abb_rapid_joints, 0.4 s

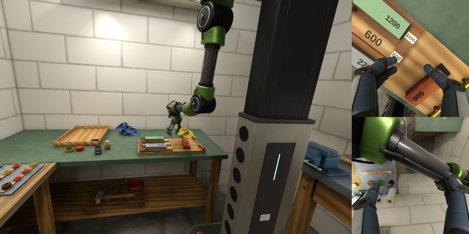R joints 27 80 135 24 113 -17, 218 -339 1589, 8 -6 -100, 99 13 7, 126, tips 0 -75 146, 12 74 147, -12 74 147. L joints 18 -2 86 36 -64 92, 499 306 869, 15 15 -98, 58 -81 -4, 56, tips 0 37 146, 12 -35 146, -12 -35 146. Torso joints 801. Base. Camera -662 494 1282, 96 -17 -23, -16 -99 6
T_ROB_R: MoveAbsJ [26.7,80.0,135.3,24.1,113.4,-16.5], vmax, fine, tool0;
T_ROB_R: g_MoveTo 126.1;
T_ROB_R: Set_thumb [0.0,-74.8,145.6];
T_ROB_R: Set_index [11.5,73.6,146.7];
T_ROB_R: Set_middle [-11.5,73.6,146.7];
T_ROB_L: MoveAbsJ [17.7,-2.3,85.7,36.4,-64.4,92.5], vmax, fine, tool0;
T_ROB_L: g_MoveTo 55.5;
T_ROB_L: Set_thumb [0.0,37.2,145.5];
T_ROB_L: Set_index [11.5,-35.5,146.2];
T_ROB_L: Set_middle [-11.5,-35.4,146.1];
Set_torso [800.9];
Set_base [0.0,0.0,0.0];

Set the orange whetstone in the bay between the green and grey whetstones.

T_ROB_L: MoveAbsJ [13.9,-3.3,86.4,39.2,-75.3,79.7], vmax, fine, tool0;
T_ROB_L: Set_thumb [0.0,37.1,145.6];
T_ROB_L: Set_index [11.5,-35.8,146.3];
T_ROB_L: Set_middle [-11.5,-35.1,146.1];
